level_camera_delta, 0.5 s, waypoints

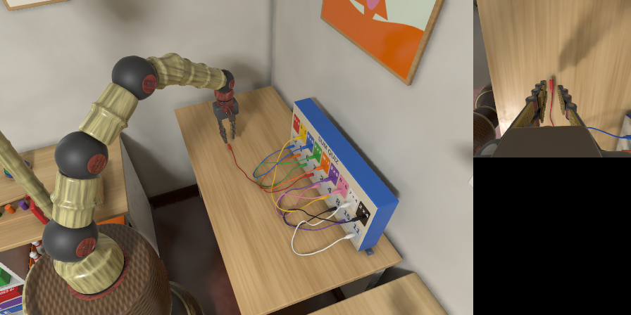R -87 920 1005, 0 100 3, 93 -1 37, 24. Camera 989, -4 72 69, 100 6 0

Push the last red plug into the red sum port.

R505538484500501500500
